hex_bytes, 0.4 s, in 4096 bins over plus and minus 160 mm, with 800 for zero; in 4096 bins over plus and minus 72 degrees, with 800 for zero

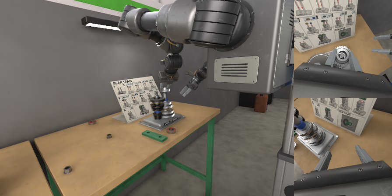R 258 225 1087, -71 71 0, 0 0 100, 76. L 106 139 927, -16 71 69, 97 0 22, 37. Base. Camera 358, -1 22 98, 100 6 0

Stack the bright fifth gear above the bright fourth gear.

8008008008008008004E26B97FE94D800800800C03800800800
